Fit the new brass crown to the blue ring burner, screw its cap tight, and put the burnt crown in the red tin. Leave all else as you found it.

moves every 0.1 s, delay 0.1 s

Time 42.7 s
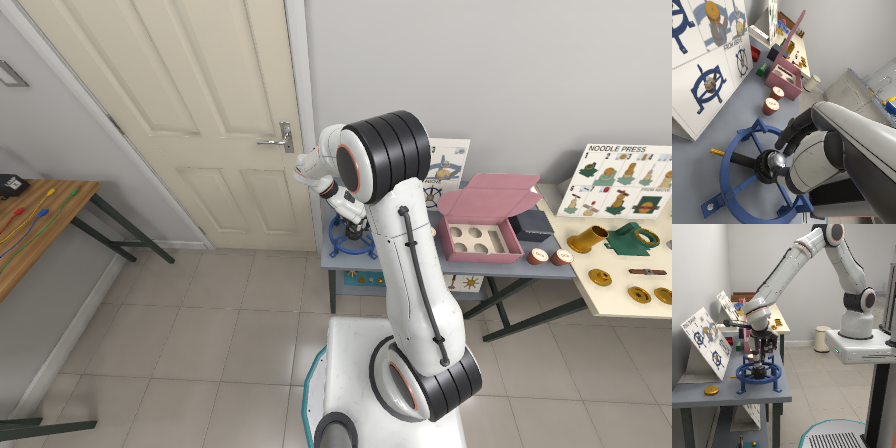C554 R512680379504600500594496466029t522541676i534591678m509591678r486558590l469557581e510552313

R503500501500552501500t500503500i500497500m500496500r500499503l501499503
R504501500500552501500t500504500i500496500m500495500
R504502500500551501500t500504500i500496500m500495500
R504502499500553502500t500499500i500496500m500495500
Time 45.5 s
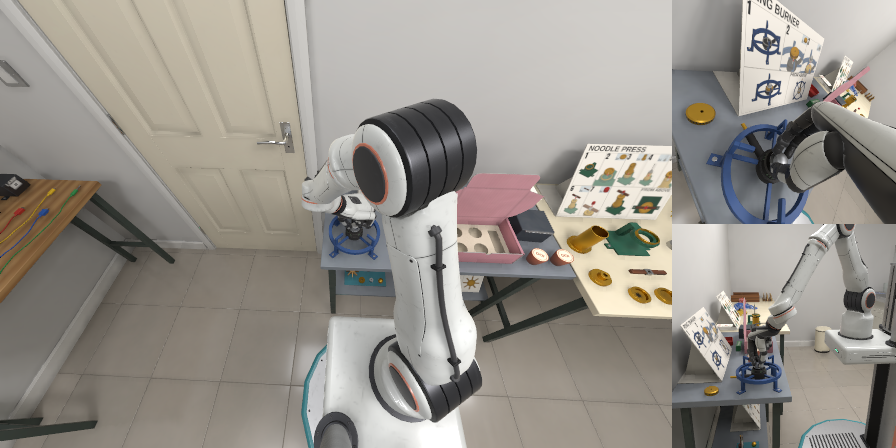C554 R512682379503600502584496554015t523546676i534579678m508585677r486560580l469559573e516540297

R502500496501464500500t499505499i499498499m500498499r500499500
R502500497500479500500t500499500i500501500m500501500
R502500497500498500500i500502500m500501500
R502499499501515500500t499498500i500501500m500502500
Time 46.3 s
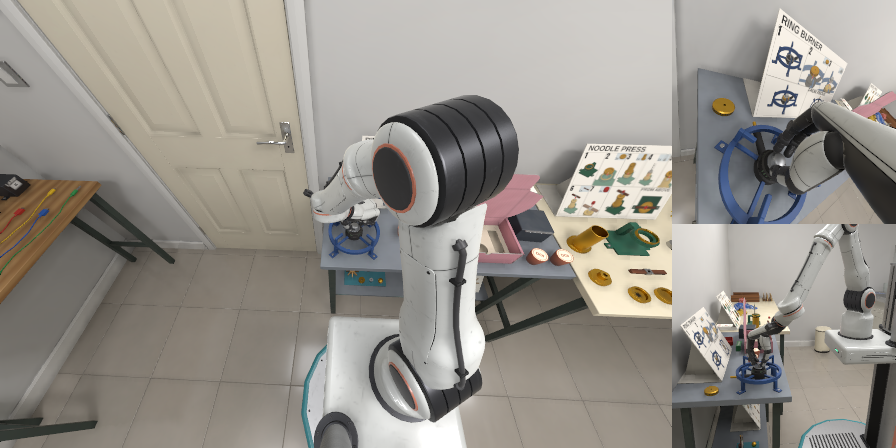C554 R512681379503600504577495563025t523541677i534585678m508589678r486560580l469559573e517538294

R500500500499552500500t499500500r500498509l501498507
R501500500499552500500t499502500
R502500501499552501500r500499506l500501504
R503500501500552501500l500500502
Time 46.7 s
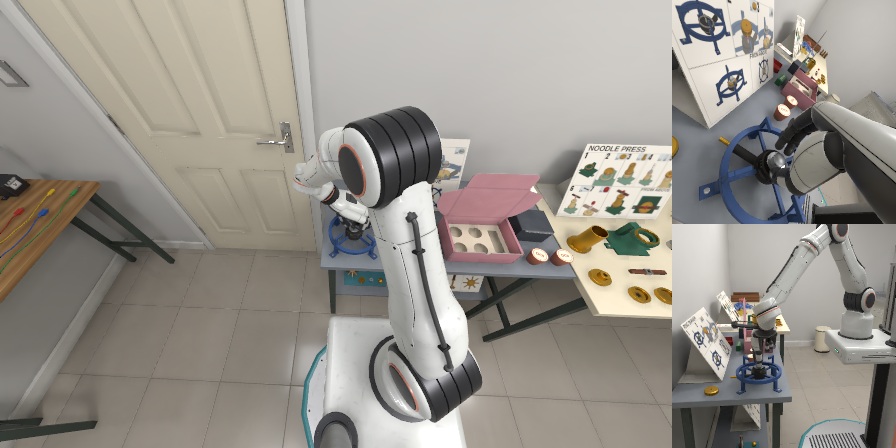C554 R512680378505600501599495489031t522539677i533592678m509592678r486557590l469556581e510548308

R504500501500552501500r500500503l500500502
R503500500499553501500t500503500i500497500m500497500l501499502
R504501500500552501500t500505500i500495500m500495500
R504502500500553501500i500494500m500495500
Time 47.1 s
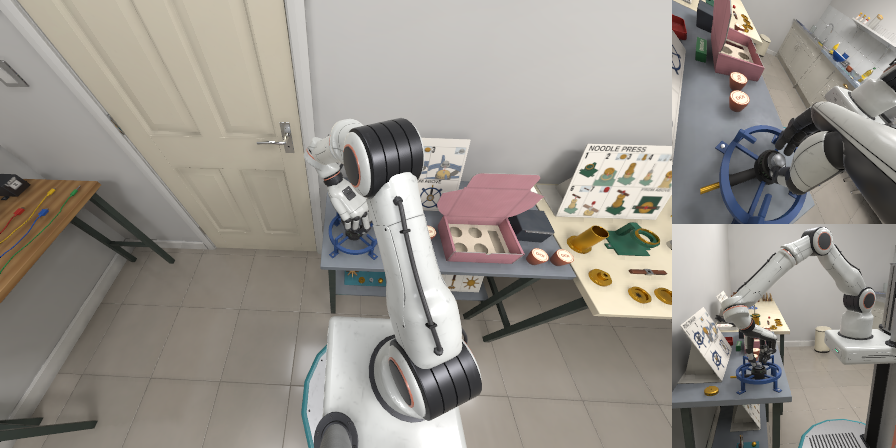C554 R512680378504600497563496422029t522541677i533592678m509591678r486557594l469556584e513560322

R504502500500552502500t500499500i500494500m500495500
R505502499501551502500t500499500i500494500m500495500
R505501499501539502500i500494500m500499500
R504501500501526502500i500494500
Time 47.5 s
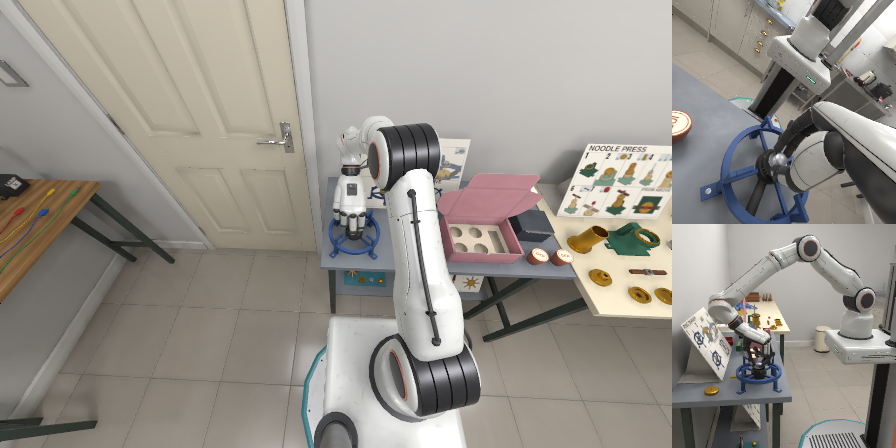C554 R512681378501600495489495401022t521542677i533584678m509586678r486557594l470555584e524564328

R503501501501514501500i500494500
Rt501508499i500497499m500496499r500500499
Rt502518496i498493497m499491497r500500496l500501497
Rt503527492i497489495m499487495l501500496
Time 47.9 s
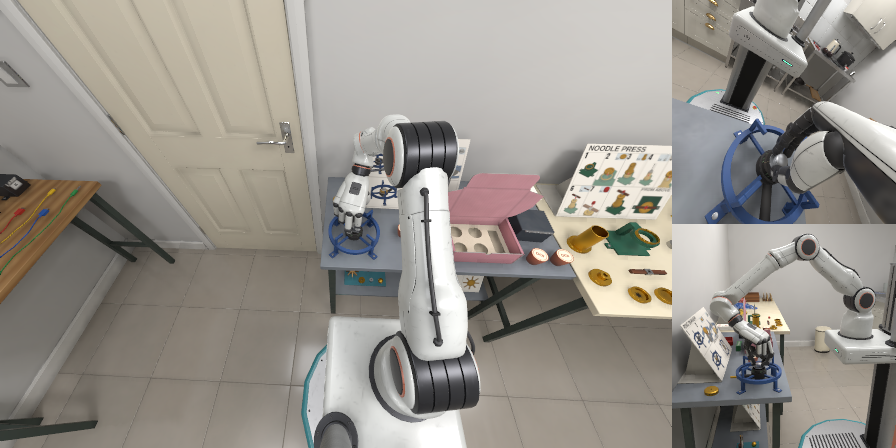C554 R512681378499600495464495407020t521542677i534580679m509586678r486557594l470555584e529563328

R502501500501498500500t502527491i497486494m499485494r500500496l501501496
R502501500501490500500t502527491i497484494m499484494r500500496l501501496
R502500500501480500500r500500496
R501500500501465500500t501527491r500500496l500501497
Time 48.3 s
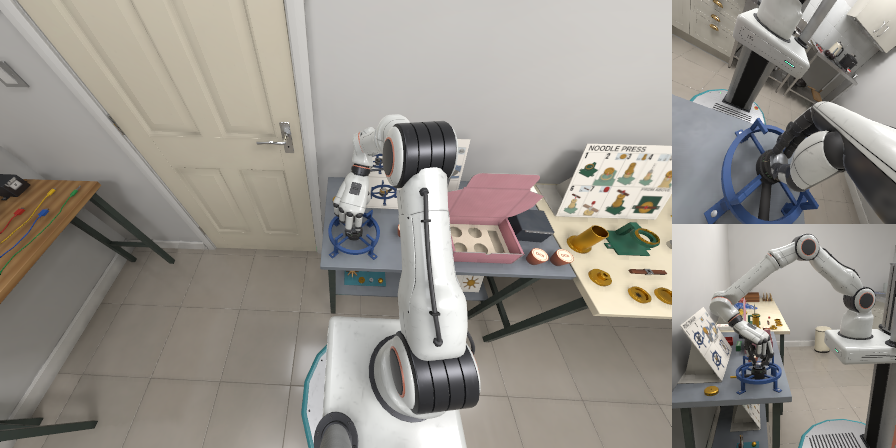C554 R512681378498600495470495405016t522545677i534579678m509585678r486557589l470557580e528563328

R501500501501453499500r499501496l500501497
R500500501501448499500
R499500500500447499500i497487495r500501496l500501497
R499500500500446498500
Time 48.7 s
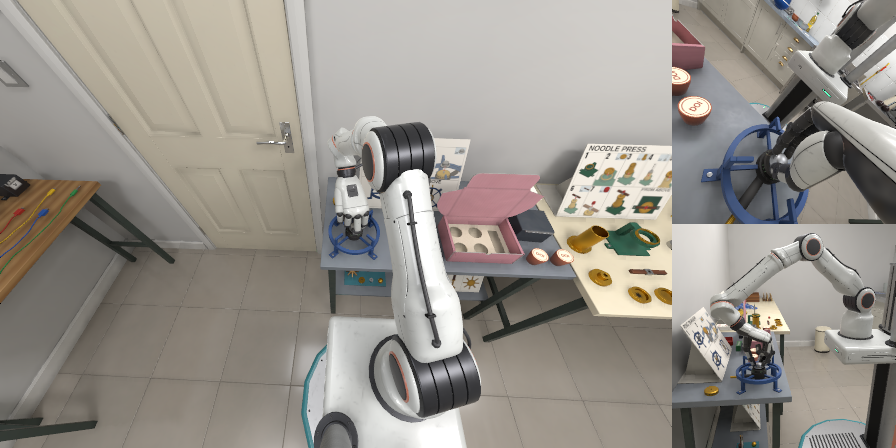C554 R513681378500600496531497405015t523545677i534579678m508584678r486557584l470558576e519563326

R499500499500446498500t498528490m500487494r500501497l500501497
R499499499500446499500
R499499498500447499500r499502499
R499497498501446499500
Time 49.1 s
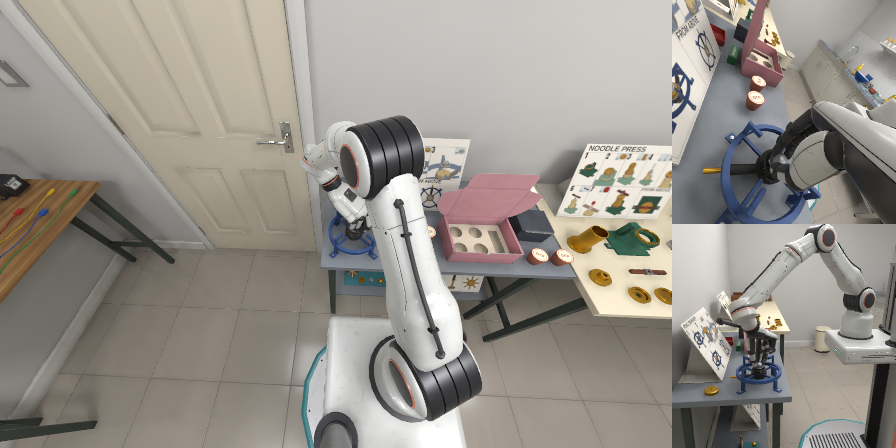C554 R512681379503600498590497456015t524545677i535579678m508584678r486558580l469559573e511554316

R500496497500447499500
R500495498500447499500t496527491r500502499
R501495498501447499500
R501495497501446499500
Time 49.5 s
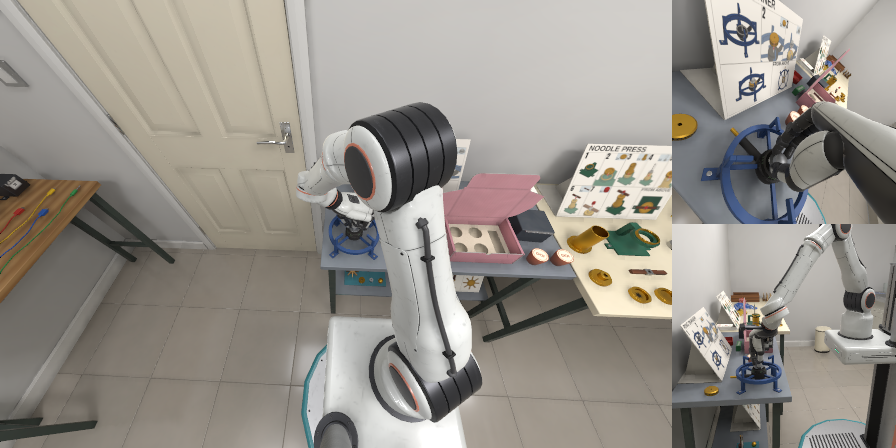C554 R512681379503600501595496532015t524545677i535578678m509584678r486560580l469559572e513542301

R501496497501449499500
R501496496500461500500
R502496496500475500500t501528490
R502496497501488500500
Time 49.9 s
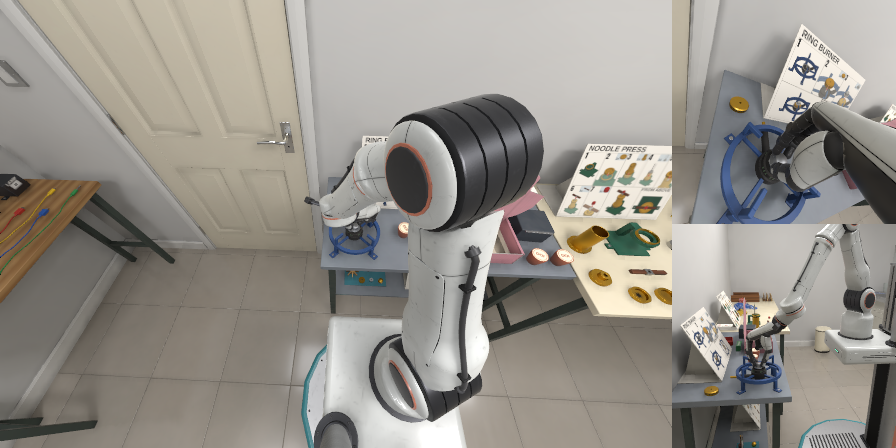C554 R512681379502600504550496586015t523546677i534578678m509585678r486561580l469559572e522535290

hold
R502499498
hold
hold
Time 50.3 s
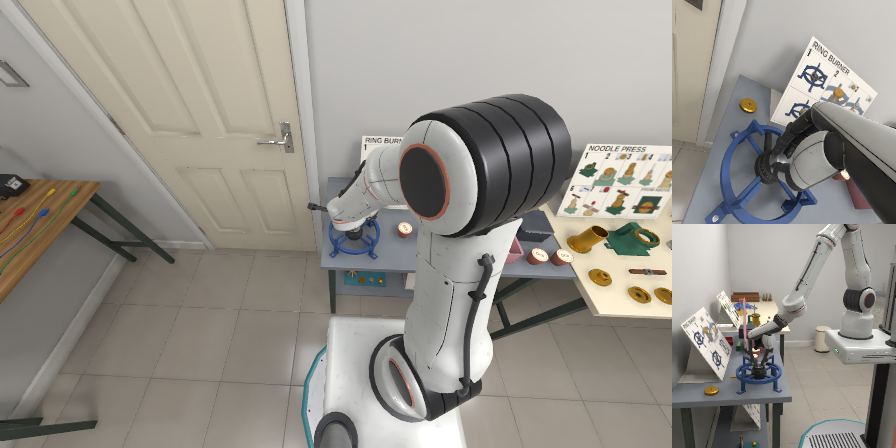C554 R512680379502600505541495591014t523546677i534578678m509585679r486561580l469559572e524534288

R502498498
R502496498
R502495499
R502494499
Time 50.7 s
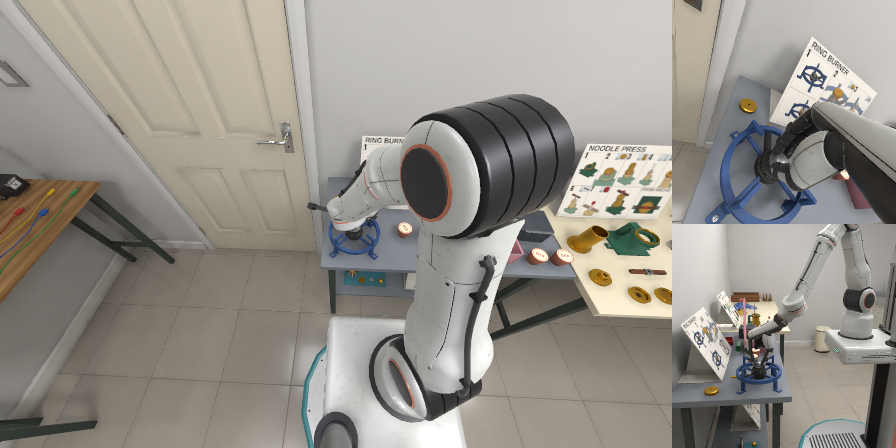C554 R512680379502600505541495591014t523546677i535578678m509585679r486561580l469559572e524534287

R502494499
R501494499t500520494i497491497m500488495
Rt500519494
hold
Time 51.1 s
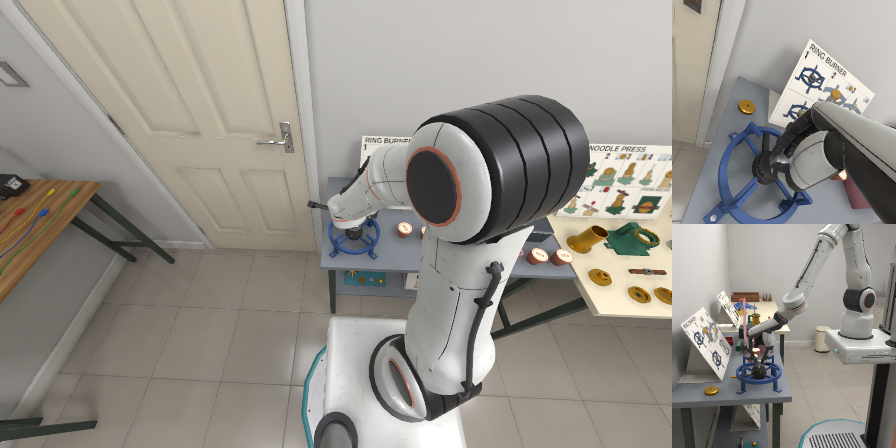C554 R512678379502600505541495591015t523546677i534578678m509585679r486561580l469559572e525533286

Rt501521494i498490496
Rt501524492i497489495m499487494
R501497499t501528491i497487495m499485493
R501491499t502528490i497488495
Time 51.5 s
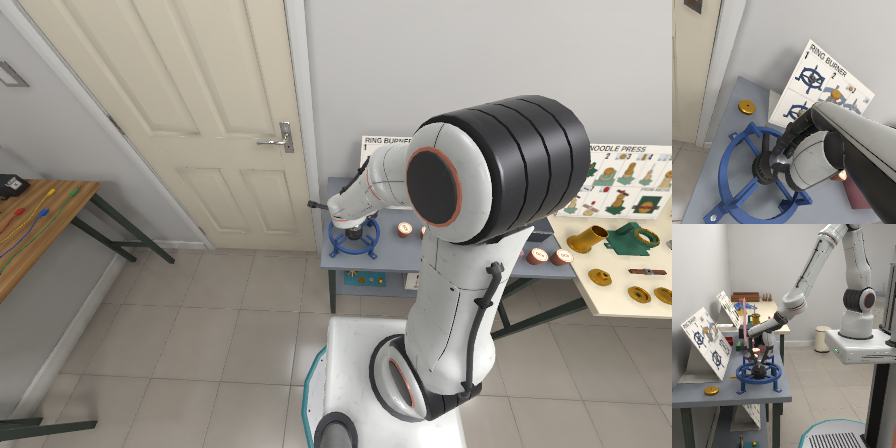C554 R512678379502600505541495591015t523545677i534578678m509585678r486561580l469559572e525533285

R502483501500501500500
R510477507500508500500
R520476515499518500500
R530479523499527500500
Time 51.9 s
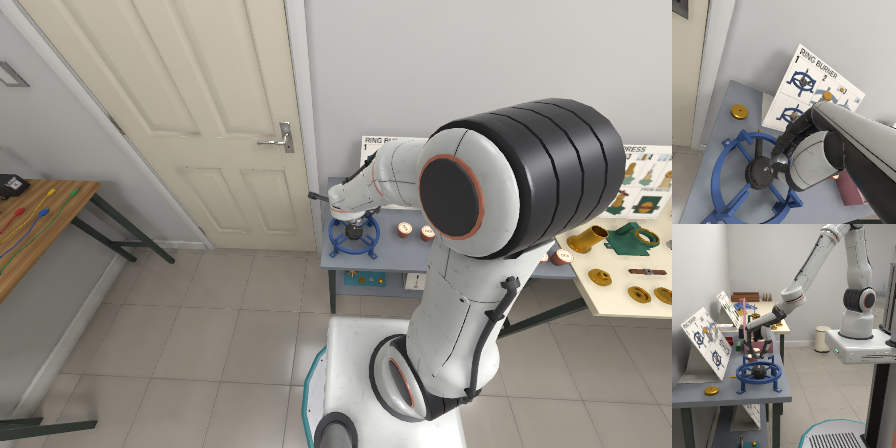C554 R515670381502600505549495587014t523546677i534578678m509585678r486561580l469559572e527532282

R537485529500533500500
R542496532500537500500
R543508533500538500500
R540522531500538499500
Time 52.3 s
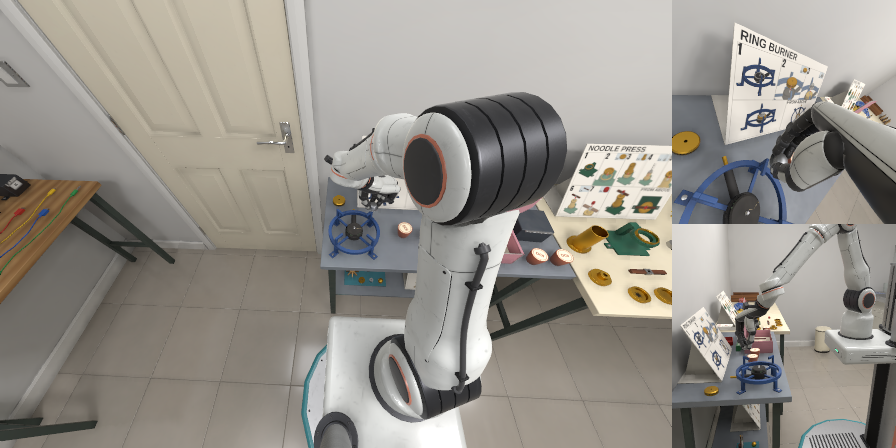C554 R530666393502600502585497553014t523546677i534578678m509585678r486561580l469559572e526535291

R536532528500536498500
R529539522500531498500
R524542518501527499500
R518541513501521499500
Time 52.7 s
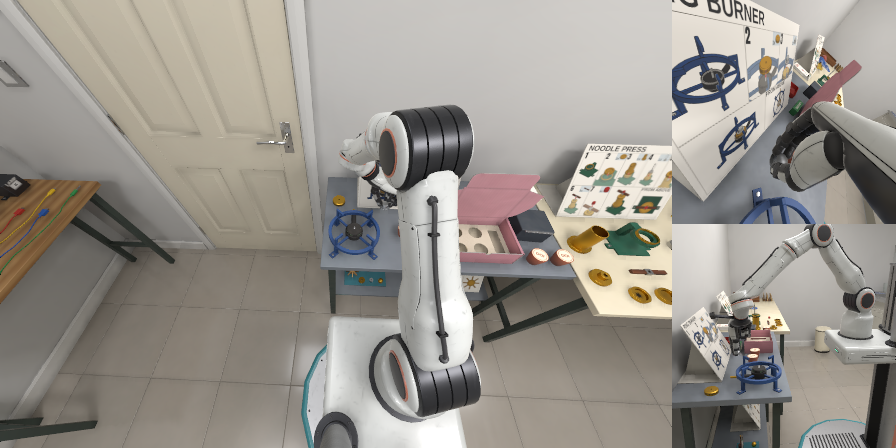C554 R544680405503600500600497505014t523546677i534578678m509585678r486561580l469559572e524550316

R513536508501514499500
R507530504501508499500
R504525501
R502518500
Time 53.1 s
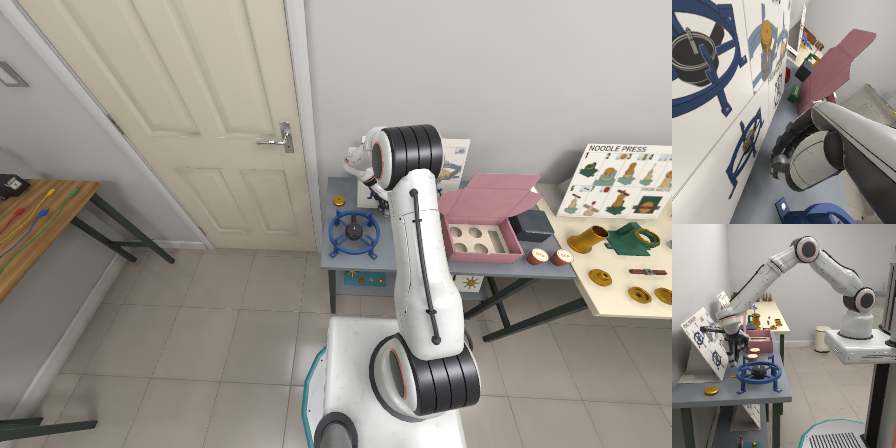C554 R549696408504600499599495486014t523546677i534578678m509585678r486561580l469559572e525565329

R501512499t501520494i498491497m500488495
R500506499t500507498i499497499m500496498
Rt500499500i500501500m500501500
Rt500499500i500501500m500501500
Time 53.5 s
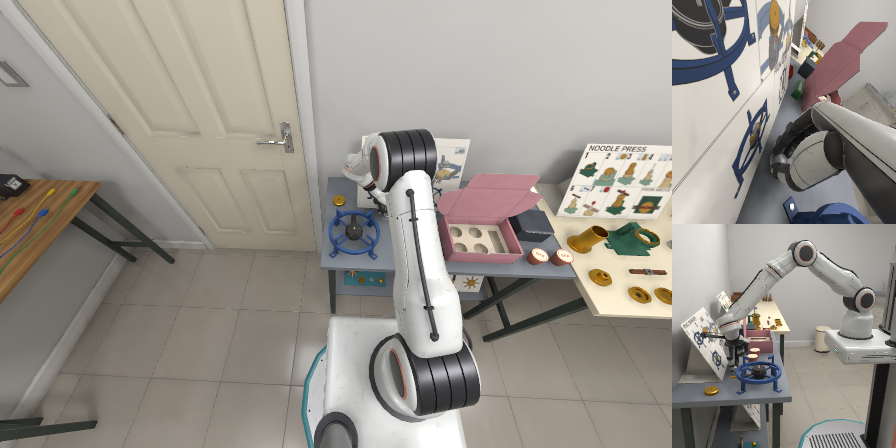C554 R549701408505600500599495486016t523545677i535578678m509586679r486561580l469559572e524569332

Rt500499500i500502500m500502500
Rt500498500i500502500m500502500
Rt500495499i500507499m500505499r500499502l500499502
Rt499494499i499512499m500506499r500500505
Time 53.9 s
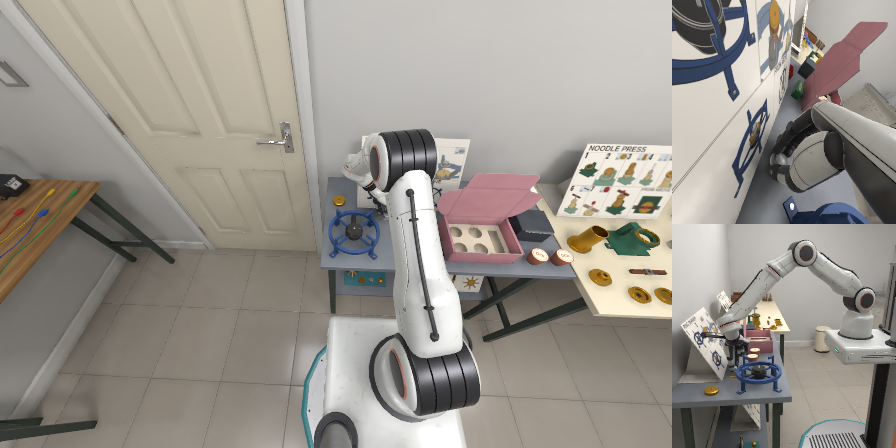C554 R549701408505600500599495487021t523542677i535581678m509588679r486561580l469559572e524569332

Rt499497500i499510500m500504500r500498505l501497507
Rt499501500m500501500r500497509l501498505
Rl502497505
Rr500499507l501499506
